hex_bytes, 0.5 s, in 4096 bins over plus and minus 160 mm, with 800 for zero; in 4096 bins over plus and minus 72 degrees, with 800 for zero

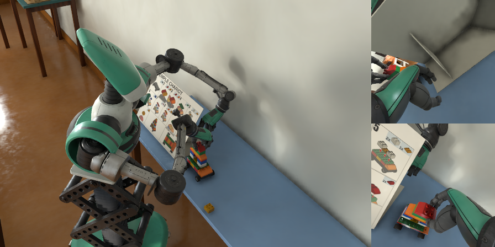R 100 1131 1235, 2 100 2, 90 -2 45, 26, tips 14 23 124, 24 63 125, 7 64 124, -10 43 56, -22 42 51. L 143 1202 1436, 0 100 1, 88 0 48, 41, tips 15 -19 124, 24 -75 125, 6 -75 125, -10 -40 66, -21 -39 60. Base. Camera 1285, 2 63 78, 100 -3 0

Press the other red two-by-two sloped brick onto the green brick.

7F880B797800800800E27800800800800800800800800800800800800800800800800800800800800800932800800800800800800800800800800800800800800800800800800
